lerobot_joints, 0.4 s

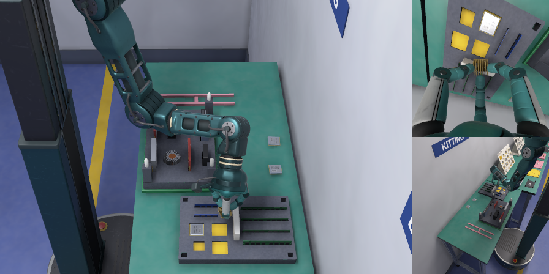R joints 26 11 94 -39 -91 -112, 397 -233 110, 1 -2 -100, 17 98 -1, 21, tips 0 -22 152, 20 12 152, -9 5 147. Torso joints 817. Base. Camera 317 -1189 1351, 1 70 -71, 100 0 1
{"j1.pos": 26.1, "j2.pos": 11.3, "j3.pos": 94.3, "j4.pos": -38.6, "j5.pos": -91.0, "j6.pos": -111.6, "grip.pos": 14, "thumb_x.pos": 0.0, "thumb_y.pos": -22.0, "thumb_z.pos": 152.4, "index_x.pos": 20.1, "index_y.pos": 11.6, "index_z.pos": 152.2, "middle_x.pos": -9.2, "middle_y.pos": 5.3, "middle_z.pos": 147.4, "t1.pos": 816.6, "forward.pos": 0.0, "left.pos": 0.0, "turn_left.pos": 0.0}

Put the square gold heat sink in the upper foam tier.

{"j1.pos": 37.5, "j2.pos": 10.4, "j3.pos": 89.7, "j4.pos": -39.9, "j5.pos": -88.9, "j6.pos": -104.4, "grip.pos": 4, "thumb_x.pos": 0.0, "thumb_y.pos": -10.7, "thumb_z.pos": 147.5, "index_x.pos": 6.4, "index_y.pos": 3.8, "index_z.pos": 145.2, "middle_x.pos": -8.1, "middle_y.pos": 4.8, "middle_z.pos": 147.0, "t1.pos": 816.5, "forward.pos": -0.1, "left.pos": 0.0, "turn_left.pos": 0.0}
